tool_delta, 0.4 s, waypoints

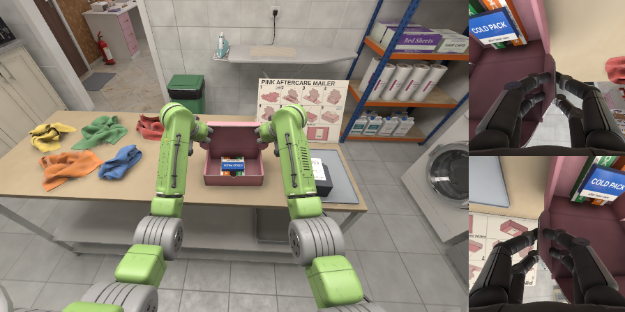R 119 524 603, -13 78 61, -98 0 -20, 0, tips 19 -14 145, 18 0 143, -18 10 144, -18 -4 144. L -122 523 605, 14 78 61, -97 0 22, 0, tips 19 14 145, 18 0 143, -18 -9 145, -18 5 145. Base. Head 0 46. Camera 1514, 0 72 69, 100 0 0

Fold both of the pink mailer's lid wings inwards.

R506521500521490523500t500513494i500483490m500488494r500520489 L507478500480490476500t500486494i500516490m500514493r500480489 B500500500
